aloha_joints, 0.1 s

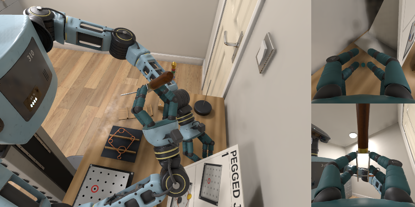R joints 30 22 -24 88 -23 77 -161, 448 -67 363, -26 75 61, 91 40 -10, 24, tips 19 -20 130, 19 20 130, -19 20 130, -19 -21 130. L joints 72 11 -95 60 -80 22 -116, 626 -104 66, 40 -70 -59, -87 -49 0, 18, tips 19 18 131, 19 -17 131, -19 -17 131, -19 17 131. Torso joints 705. Base. Camera 457 -400 699, 1 65 -76, 100 0 1
[1.259, 0.191, -1.659, 1.039, -1.401, 0.379, -2.017, 0.16, 0.019, 0.018, 0.131, 0.019, -0.017, 0.131, -0.019, -0.017, 0.131, -0.019, 0.017, 0.131, 0.520, 0.389, -0.413, 1.540, -0.394, 1.346, -2.805, 0.22, 0.019, -0.020, 0.130, 0.019, 0.020, 0.130, -0.019, 0.020, 0.130, -0.019, -0.021, 0.130, 0.705, 0.000, 0.000, 0.000]

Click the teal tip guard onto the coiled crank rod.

[1.235, 0.166, -1.650, 0.998, -1.393, 0.373, -2.047, 0.16, 0.019, 0.018, 0.131, 0.019, -0.017, 0.131, -0.019, -0.018, 0.131, -0.019, 0.018, 0.131, 0.520, 0.390, -0.413, 1.542, -0.393, 1.345, -2.804, 0.09, 0.019, 0.007, 0.118, 0.018, -0.021, 0.105, -0.020, -0.021, 0.105, -0.020, 0.022, 0.103, 0.705, 0.000, 0.000, 0.000]
